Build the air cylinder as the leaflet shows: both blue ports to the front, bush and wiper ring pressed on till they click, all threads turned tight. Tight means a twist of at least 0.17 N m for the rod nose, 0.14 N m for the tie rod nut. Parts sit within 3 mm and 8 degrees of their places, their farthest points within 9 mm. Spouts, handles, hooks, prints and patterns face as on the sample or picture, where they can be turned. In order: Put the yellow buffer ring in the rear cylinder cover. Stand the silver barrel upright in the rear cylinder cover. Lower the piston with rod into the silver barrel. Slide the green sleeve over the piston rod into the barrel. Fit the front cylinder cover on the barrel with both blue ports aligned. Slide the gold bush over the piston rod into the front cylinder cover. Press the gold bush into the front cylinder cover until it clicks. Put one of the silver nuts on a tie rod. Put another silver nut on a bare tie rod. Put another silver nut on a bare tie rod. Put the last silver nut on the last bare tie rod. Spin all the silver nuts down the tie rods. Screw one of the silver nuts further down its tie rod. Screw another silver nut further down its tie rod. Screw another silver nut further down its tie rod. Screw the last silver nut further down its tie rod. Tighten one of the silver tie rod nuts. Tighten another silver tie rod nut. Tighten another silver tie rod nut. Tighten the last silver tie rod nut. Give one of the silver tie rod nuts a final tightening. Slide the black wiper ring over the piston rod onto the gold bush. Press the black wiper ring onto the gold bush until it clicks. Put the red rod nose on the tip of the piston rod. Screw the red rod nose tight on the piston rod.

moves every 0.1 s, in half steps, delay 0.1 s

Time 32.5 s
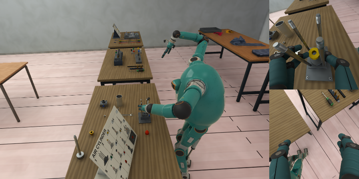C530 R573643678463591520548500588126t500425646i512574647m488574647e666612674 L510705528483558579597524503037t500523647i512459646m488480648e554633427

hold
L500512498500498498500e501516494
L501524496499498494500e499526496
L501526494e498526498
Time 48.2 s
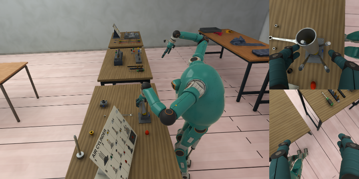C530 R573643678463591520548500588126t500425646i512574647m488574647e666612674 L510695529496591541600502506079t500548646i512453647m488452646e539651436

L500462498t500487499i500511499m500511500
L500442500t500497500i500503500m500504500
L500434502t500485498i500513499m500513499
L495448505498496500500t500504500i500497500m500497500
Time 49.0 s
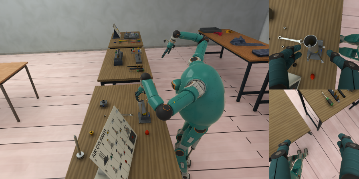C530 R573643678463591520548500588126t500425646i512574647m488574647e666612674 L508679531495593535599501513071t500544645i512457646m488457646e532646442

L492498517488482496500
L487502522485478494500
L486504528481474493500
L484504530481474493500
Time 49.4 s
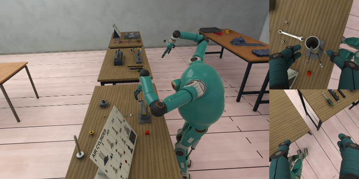C530 R573643678463590520548500588126t500425646i512574647m488574647e666612674 L506679534494597525596499527071t500544645i512456646m488456646e526646449

L486506526483474494500
L489506519486478496500
L492506515488482496500
L494508511488484496500e486488530
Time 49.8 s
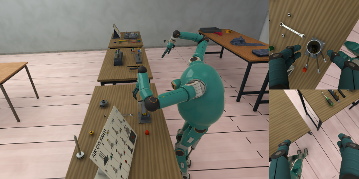C530 R573643678463591520548500588126t500425646i512574647m488574647e666612674 L504680539495599512590499543071t500544645i512456646m488456646e519646461

L497510510488486496500e489482523
L497520508492490497500e494486513
L499534504496494497500e499502504
L505546495
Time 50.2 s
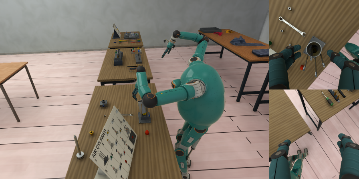C530 R573643678463591520548500588126t500425646i512574647m488574647e666612674 L503684541498600505585500552071t500544645i512456646m488456646e516644467

L510554485
L508544485
L506528489
L503514494
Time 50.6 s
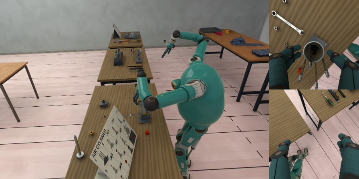C530 R573643678463591520548500588126t500425646i512574647m488574647e666612674 L504694538498600504585500552071t500544645i512456646m488456646e518648464

hold
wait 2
Lt500495500i500505500m500505500
L500498502
Lt500495500i500505500m500505500
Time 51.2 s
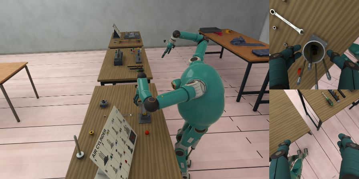C530 R573643678463591520548500588126t500425646i512574647m488574647e666612674 L505695538498600504585500552065t500541645i512459646m488459646e518648463

Lt500495500i500505500m500505500
Lt500495500i500505500m500505500
Lt500495500i500505500m500505500
Lt500495500i500505500m500505500
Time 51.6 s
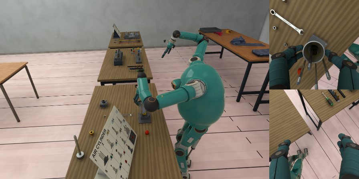C530 R573643678463591520548500588126t500425646i512574647m488574647e666612674 L505695538498600504585500552056t500536645i512464646m488464646e518648463

Lt500495500i500505500m500505500
Lt500501500i500499500m500505500
Lt500488498i500509499m500509499
Lt500474492i500520495m500519495
Lt500464486i500528492m500527492
hold
L500498500t500465486i500529492m500528492
L503482496505500505500
L503466492513500508500
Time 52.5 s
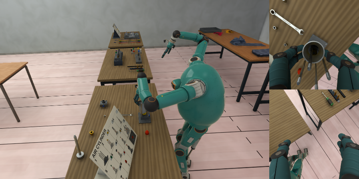C530 R573643678463591520548500588126t500425646i512574647m488574647e666612674 L505695538498600504585500552047t500532645i512467646m488468646e518648463

L503460490520500513500
L504468488526500516500
L504470486530500516500
L504466484530500516500
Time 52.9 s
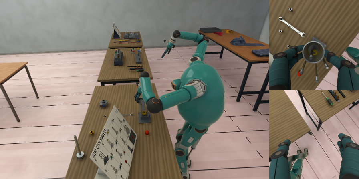C530 R573643678463590520548500588126t500425646i512574647m488574647e666612674 L505688537488598518585500552047t500531645i512467646m488468646e523645454

L504462488522504513500
L501456492515510508500
L499452496508514503500
L499450496502516500500
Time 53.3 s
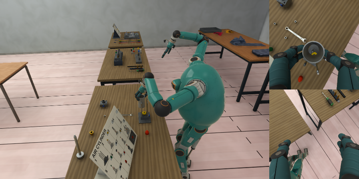C530 R573643678463590520548500588126t500425646i512574647m488574647e666612674 L506679534480591536587500549047t500531645i512467646m488468646e532641442

L498450498500520500500
L496450497500522500500
L498450500500526500500
L498450500500530500500
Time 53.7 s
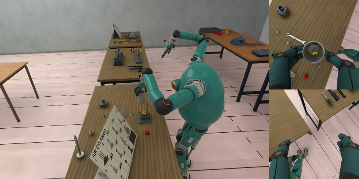C530 R573643678463591520548500588126t500425646i512574647m488574647e666612674 L505668534485591540593500536047t500531645i512467646m488468646e533637442

L498452500500530500500
L500456498498528500500
L510468489498522500500
L519482480500514500500
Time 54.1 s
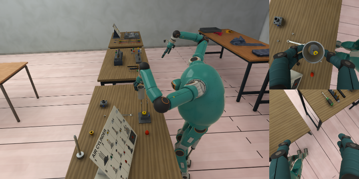C530 R573643678463591520548500588126t500425646i512574647m488574647e666612674 L505658534494591542599500515047t500531645i512467646m488468646e530636445

L524494473500510500500
L526498473500506500500
L516500484
hold
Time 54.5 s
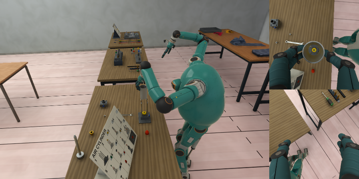C530 R573643678463591520548500588126t500425646i512574647m488574647e666612674 L510656529497591542600500506047t500531645i512467646m488468646e535634441

hold
L500500500500502500500
L500498500e502494498
L500498500
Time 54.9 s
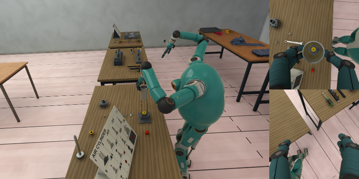C530 R573643678463591520548500588126t500425646i512574647m488574647e666612674 L511656528498591542600500505047t500531645i512467646m488468646e536634440

hold
L500502500
L500514498498498500500
L503526496
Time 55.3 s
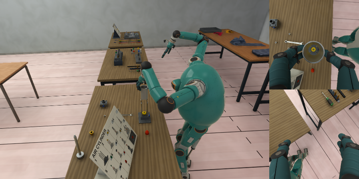C530 R573643678463591520548500588126t500425646i512574647m488574647e666612674 L511656528498591542600500505047t500531645i512467646m488468646e536633440

L502520498498500502500
hold
hold
hold
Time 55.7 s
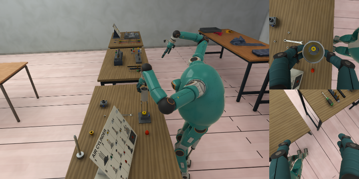C530 R573643678463591520548500588126t500425646i512574647m488574647e666612674 L511660528497591541600501506047t500531645i512467646m488468646e536634439

L500502500
L500506500
L500508500
L500508500
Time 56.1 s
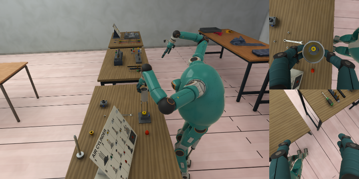C530 R573643678463591520548500588126t500425646i512574647m488574647e666612674 L511661528497591541600501506047t500531645i512467646m488468646e536634439

L500508500
L500508500
L500510500
L500512500
